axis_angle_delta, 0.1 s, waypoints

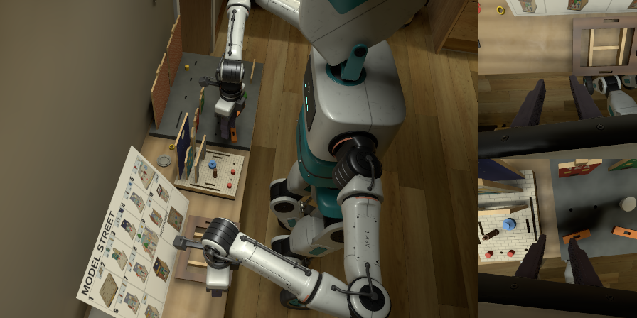R 351 -102 83, 0 1 -100, -37 -93 -1, 41. L 360 440 158, 0 0 -100, 0 -100 0, 45. Base. Camera 360 806 1207, -3 -57 -82, -100 -3 6

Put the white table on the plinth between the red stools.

right position: 1.1 -5.9 -0.2; rotation: -0.01 -0.02 1.00 13.7
left position: 0.0 0.0 0.0; rotation: -0.22 0.54 0.81 0.3
base: 0.0 0.0 0.0
